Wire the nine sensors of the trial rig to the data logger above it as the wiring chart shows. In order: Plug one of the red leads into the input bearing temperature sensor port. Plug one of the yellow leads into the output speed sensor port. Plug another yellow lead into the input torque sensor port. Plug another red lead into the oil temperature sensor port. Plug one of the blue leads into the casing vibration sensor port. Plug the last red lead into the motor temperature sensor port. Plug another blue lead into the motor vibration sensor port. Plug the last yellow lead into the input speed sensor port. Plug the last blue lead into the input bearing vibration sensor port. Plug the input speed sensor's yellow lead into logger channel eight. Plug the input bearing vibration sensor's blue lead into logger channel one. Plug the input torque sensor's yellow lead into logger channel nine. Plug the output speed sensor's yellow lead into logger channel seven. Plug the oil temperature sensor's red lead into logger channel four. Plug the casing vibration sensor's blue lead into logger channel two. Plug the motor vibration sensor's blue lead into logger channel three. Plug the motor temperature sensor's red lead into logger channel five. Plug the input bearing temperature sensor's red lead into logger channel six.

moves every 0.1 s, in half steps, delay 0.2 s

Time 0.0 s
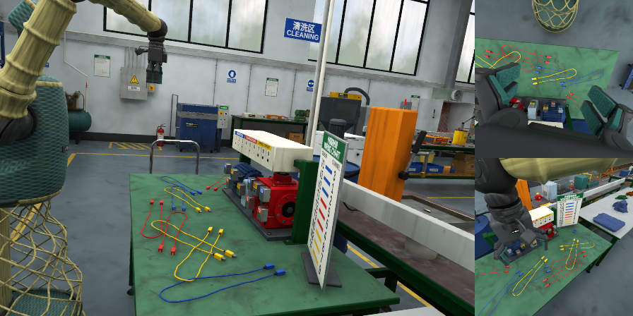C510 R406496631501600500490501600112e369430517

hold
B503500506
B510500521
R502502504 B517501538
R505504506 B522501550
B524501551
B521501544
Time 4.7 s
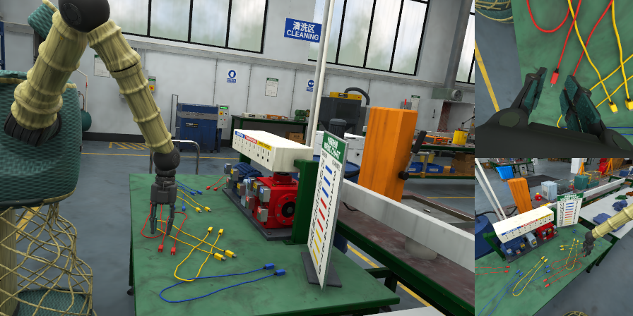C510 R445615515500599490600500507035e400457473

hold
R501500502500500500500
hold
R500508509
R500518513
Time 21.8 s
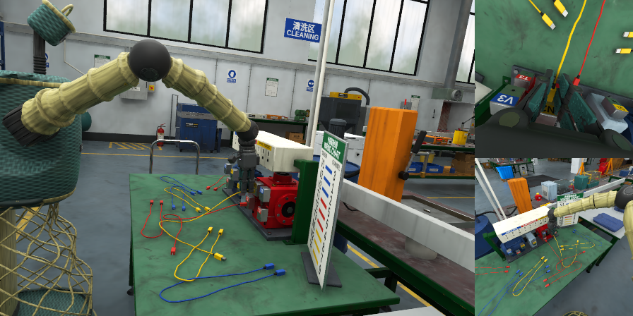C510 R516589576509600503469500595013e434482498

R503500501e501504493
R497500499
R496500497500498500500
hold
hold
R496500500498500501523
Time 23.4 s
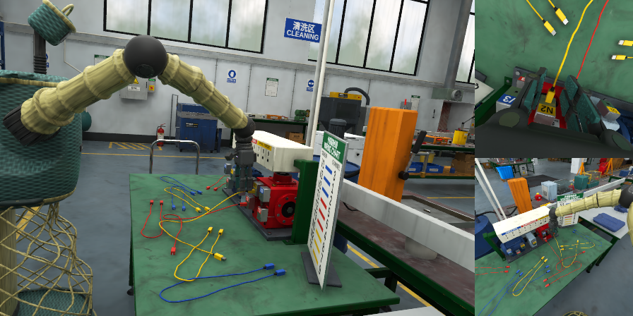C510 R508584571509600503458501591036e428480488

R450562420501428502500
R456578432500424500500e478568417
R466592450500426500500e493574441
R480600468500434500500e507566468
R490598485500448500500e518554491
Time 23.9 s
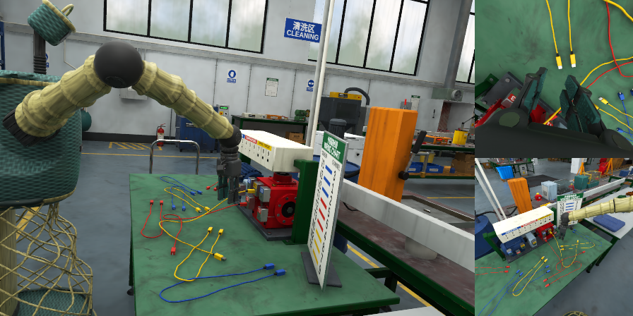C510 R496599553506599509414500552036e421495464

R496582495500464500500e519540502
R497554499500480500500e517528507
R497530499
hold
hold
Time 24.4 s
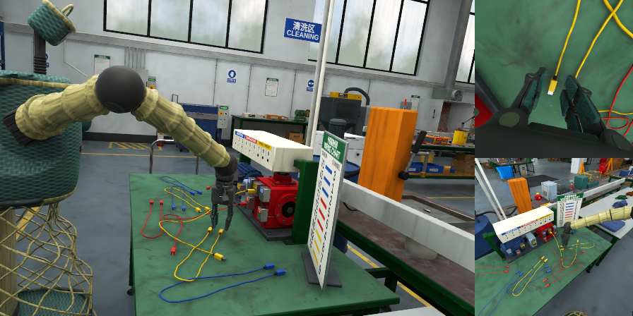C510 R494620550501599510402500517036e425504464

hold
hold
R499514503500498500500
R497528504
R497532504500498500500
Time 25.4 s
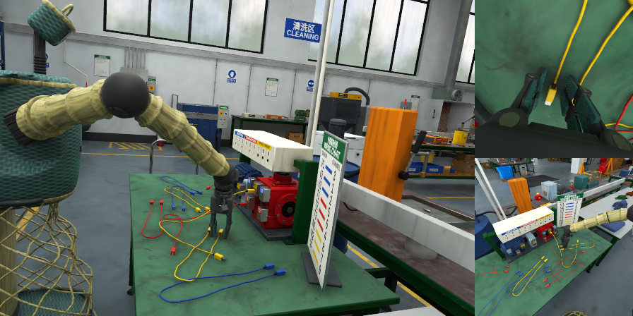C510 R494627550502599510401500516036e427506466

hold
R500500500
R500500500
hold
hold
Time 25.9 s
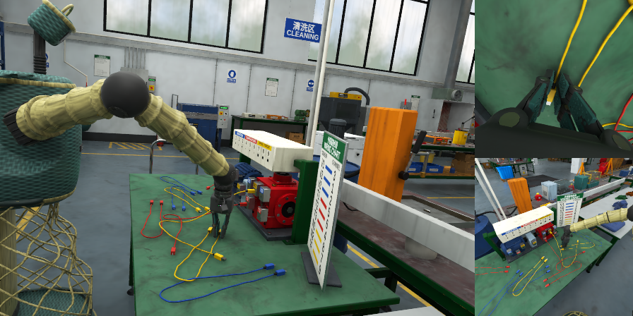C510 R494627550502599510401500516013e427506466

R498486501
R498468501e492494493
R501440502500508500500e482480486
R501416502500516500500e475466485
R499394503500524500500e471456485
R498384510498532501500e471450492
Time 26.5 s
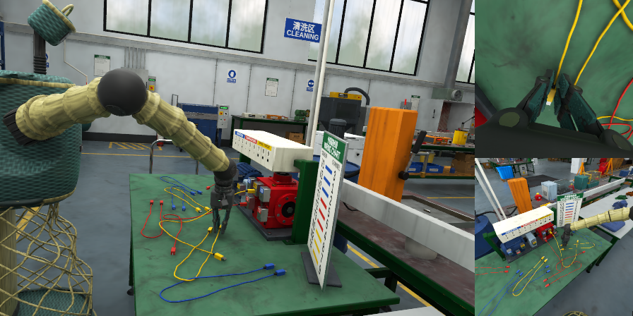C510 R494615550503599511402500522013e424502463

R495392536498538501500
R493412568498540501500
R490446598501544502500
R487480615501546502500e538452591
R485502621500546500500e544460603
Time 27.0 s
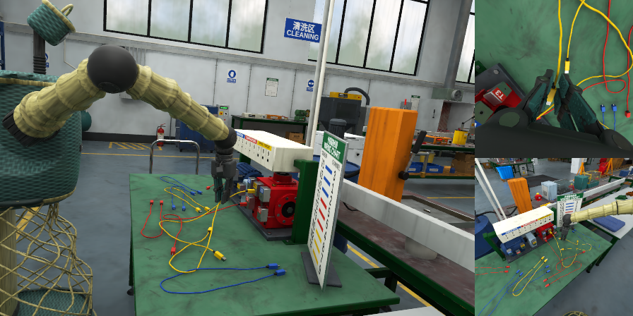C510 R493591560506599509414500551013e422486471

R486510622500546500500e541464611
R485510623502546499500e537466618
R485512623502544499500e534472619
R492518620502540499500e532480625
R500528614500536500500e531494623
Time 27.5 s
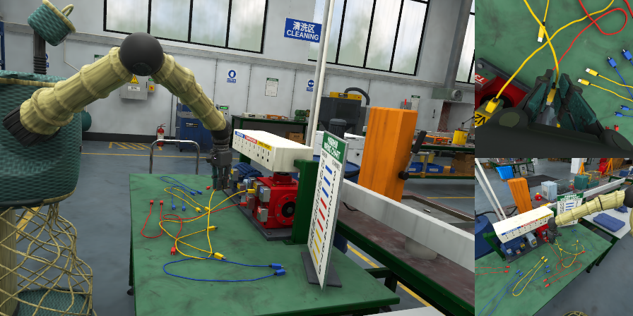C510 R488592593509599505444500583013e432476502

R518542591500528500500e532514602
R530550561502520499500e531530576
R528544531502512499500e523530542
R521528512502506499500
R512510503
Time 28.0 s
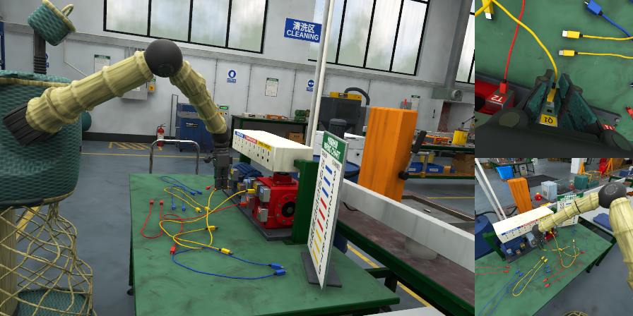C510 R492602617509600502468501595013e440480527

R504502500
hold
hold
hold
hold
R499500498
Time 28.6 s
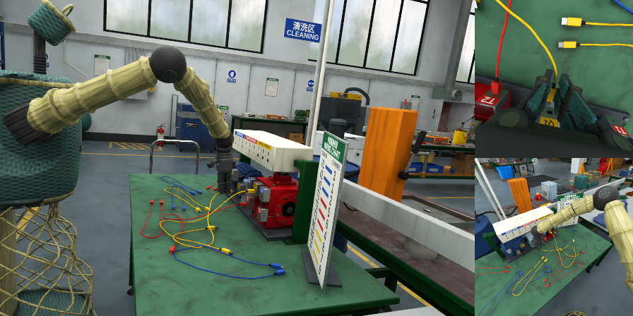C510 R494605617510599503469500595013e441481528

hold
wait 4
R502498504
R504498507
R504500509
R507500510
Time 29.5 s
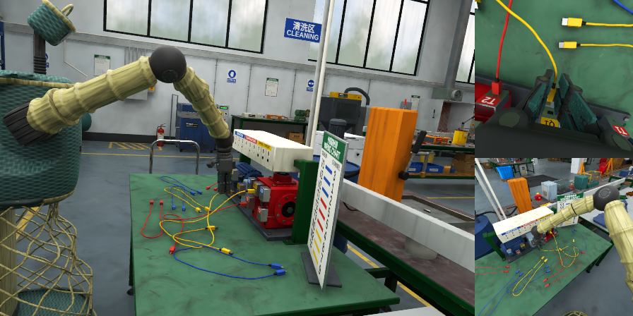C510 R494605617510599503470500595013e441482528

R507498510
R507498510
R507498510
R507498510
R506500508
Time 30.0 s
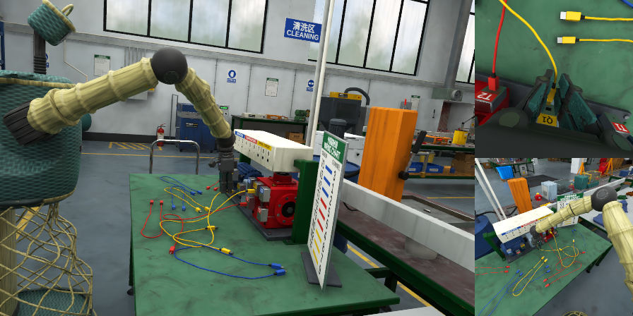C510 R496605620510599503469500595013e441483531

R506500508
R510500506
R511500504
R510500502
R510500502
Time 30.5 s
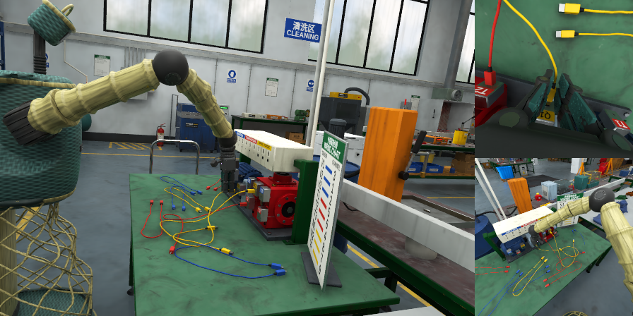C510 R498605622510599503469500595013e442484533

R512500503
R513500505
R513500505
R516500506501500497500
hold
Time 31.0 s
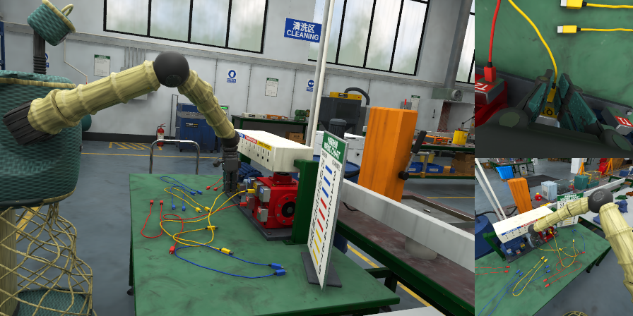C510 R500605623509600503469500595013e443485534

hold
hold
R501500502
R497500499500500500500e501502493
R495498498
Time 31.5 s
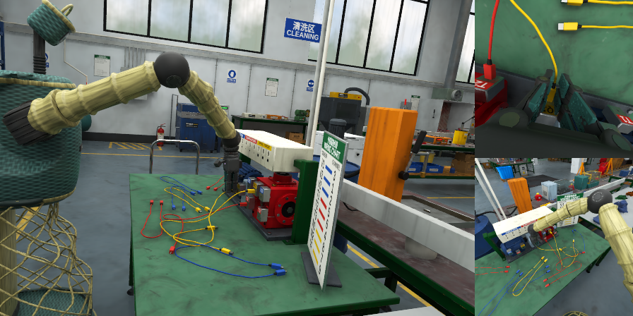C510 R501605623510599503470500595013e443485534

hold
R496498500
hold
R498498501500500500500
hold
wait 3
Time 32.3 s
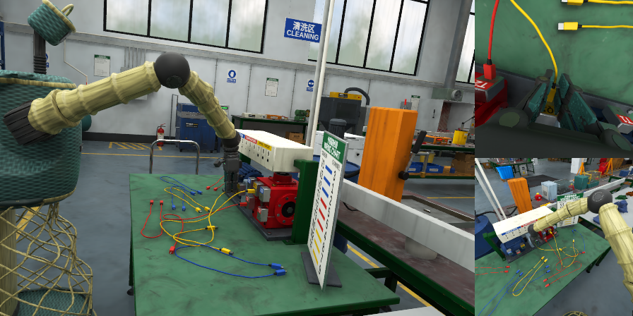C510 R501605623510599503469500595013e443485533

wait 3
R500498500500500500523
hold
hold
R498500501
hold
R493492499
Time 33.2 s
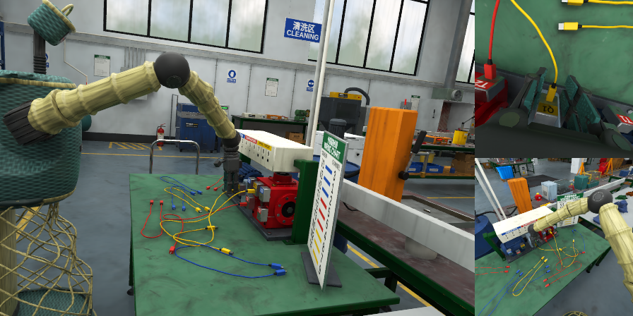C510 R501605623510599503469500595036e443485533

R485480496
R461470492500490500500
R432464489500476500500e479466461
R404474489500458500500e478470451
R380496492500442500500e483480451
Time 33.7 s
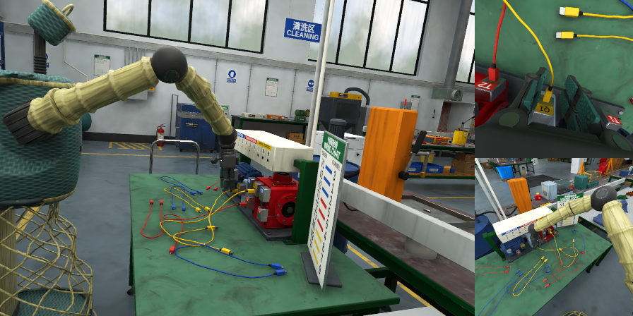C510 R490598621510599505458500591036e440479528

R369516495498430501500e490494456
R368526498498420501500e497506462
R368530498501416502500e500514469
R368530498501416502500e503516474
R368532498501420502500e506518486
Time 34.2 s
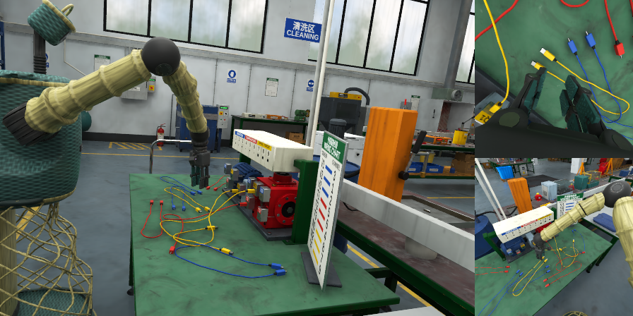C510 R455603619505599510409501542036e437477517

R369536500501424502500e511518499
R386546498499436503500e516522514
R410558497498450501500e522530527
R445558500501468502500
R478546500501486502500
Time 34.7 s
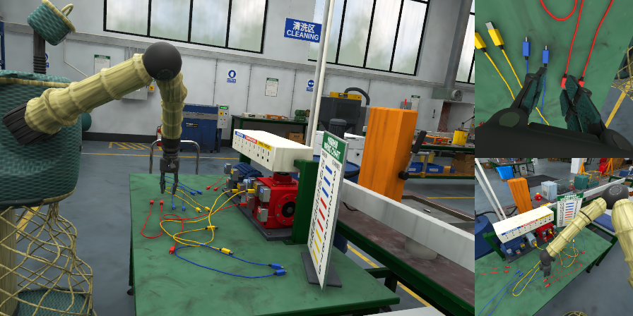C510 R427614618500599510401501487036e440482519

R495526498
R498510501500498500500
hold
hold
R500502500
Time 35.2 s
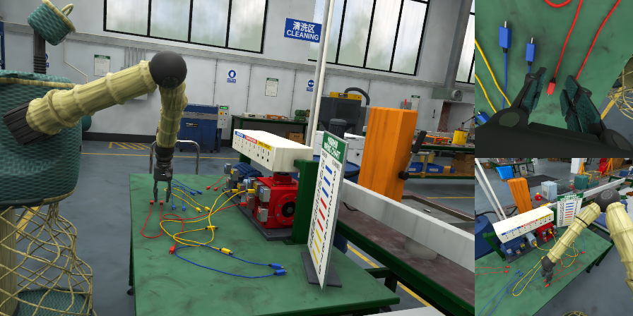C510 R424621618498599510402500480036e442486522

R502514499
R501526497501502502500
R499528498
R500522500e508518507
R500512500e504514505
R500504500
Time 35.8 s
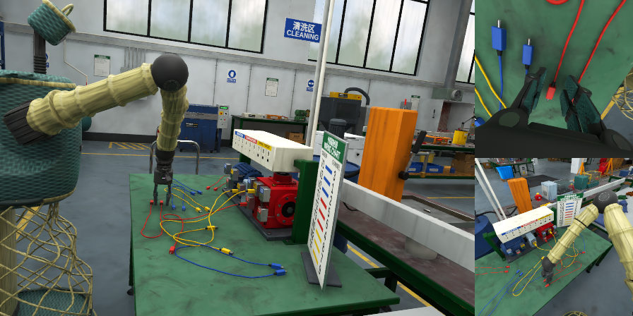C510 R425626618497599511402500481036e444489524

hold
R500500500500500500464
hold
hold
hold
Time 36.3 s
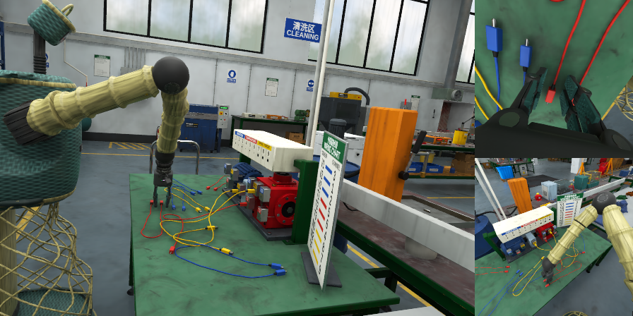C510 R425627618498599511402500481022e444490524

hold
hold
R501486502
R502468499
R513444489500506500500e480468463
R528428475498516501500e471464441
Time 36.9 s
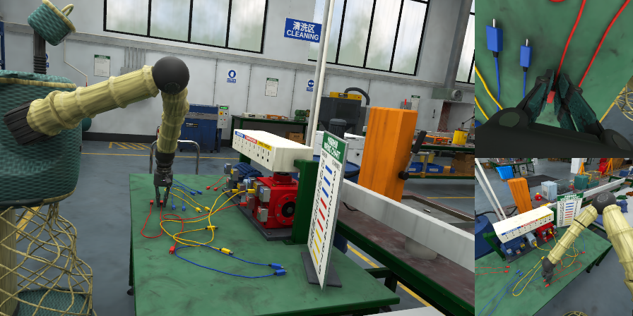C510 R425624618498599511402500481013e443488523

R555428453498524501500e465470415
R578438435500532500500e462480403
R590450425500538500500e462490400
R595460420498540501500e464494413
R595464420498542501500e465496424
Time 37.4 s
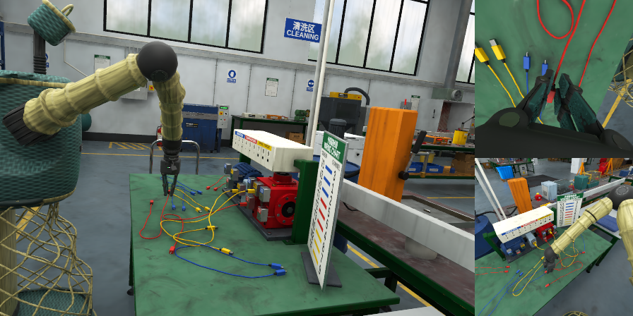C510 R441606604500599511400499506013e434481500

R596464420497546499500e465496433
R596464420497550499500e467496441
R596464420497550499500e469496451
R595462420497550499500e471496459
R595464420497550499500e474496466
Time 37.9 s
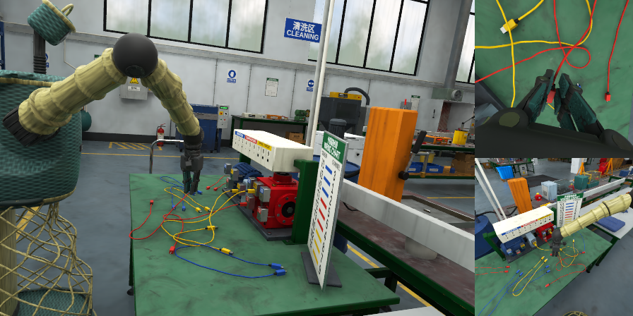C510 R465598585503599510410499543013e425481480

R597462421497550499500e481496474
R597464421497548499500e486496480
R598474423497546499500e493500490
R597492426497544499500e504506500
R591534445497540499500e524518517
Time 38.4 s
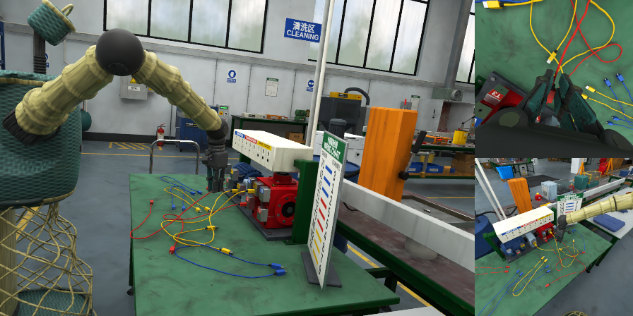C510 R491588564507600507438499578013e420481473

R579574466498536496500e542530535
R556596488498530496500e545534542
R535590503499522498500e542532540
R519566506499512498500e530526530
R510540506e518516518
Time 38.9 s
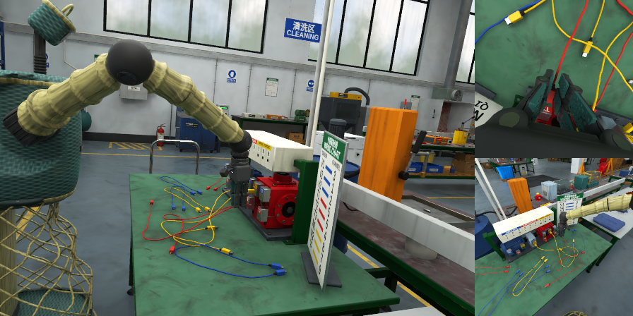C510 R512604554508600504468499595013e429489481

R504520505e509508509
Re504502503
hold
hold
hold
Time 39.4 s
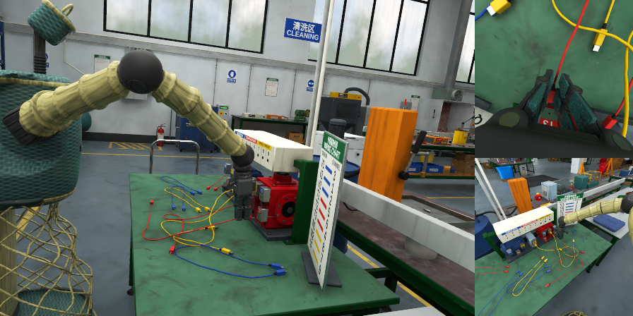C510 R513610555509599503470500595013e432491483

hold
R501498502
R504498505
R506498508
R505500511
R505500511
R507498510
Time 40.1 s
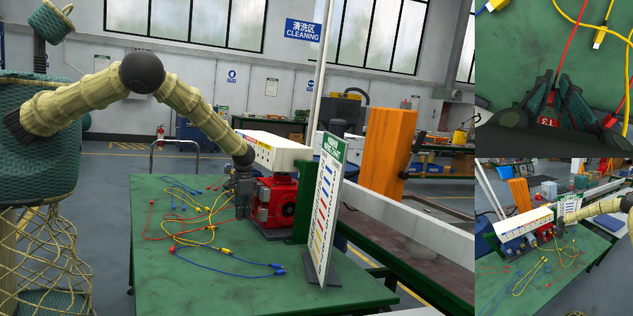C510 R514610556509600503470500595013e433491485

R508498512499502498500
R508498512
R508498507
R509498505
R509498505
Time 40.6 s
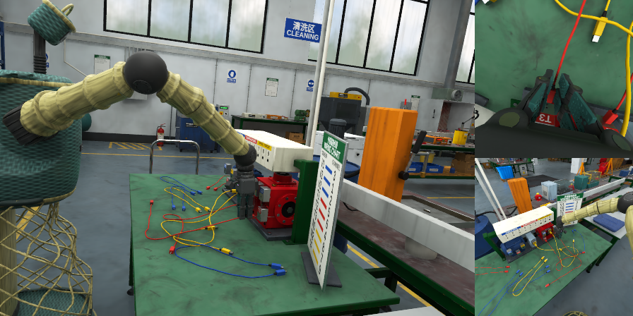C510 R517610558510599503471500596013e434491488

R511498504
R511498504
R513500505500500500500
R515500504
R513500505e506510504
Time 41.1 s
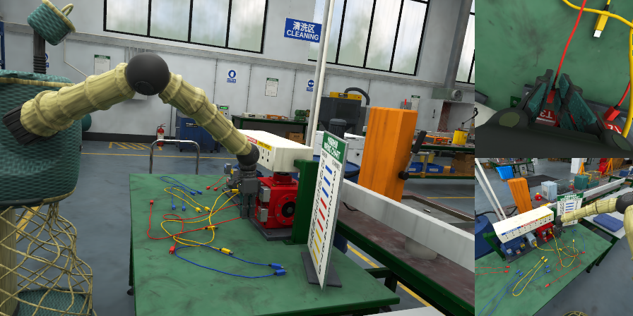C510 R519610559509600503470500595013e435492490

R515502504
R515502504
hold
hold
R507500501
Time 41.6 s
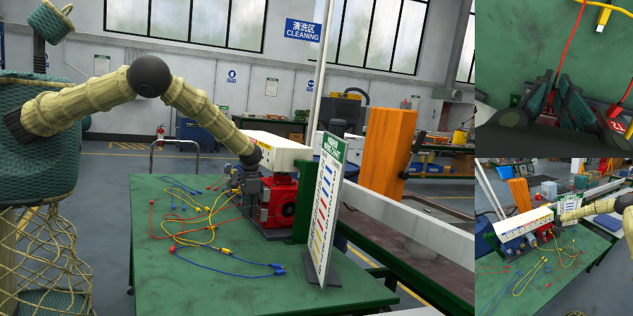C510 R521610560509599503470500595013e436493490

hold
R504500500
R499500498
R496500497
hold
hold
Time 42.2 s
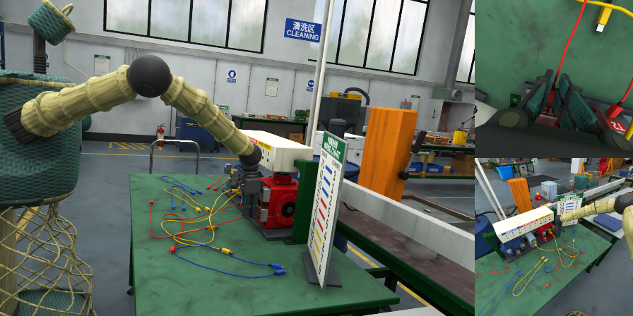C510 R521610560510599503470500595013e436493490

R498498501500500500500
hold
hold
hold
R498498501500500500523
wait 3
R497496499
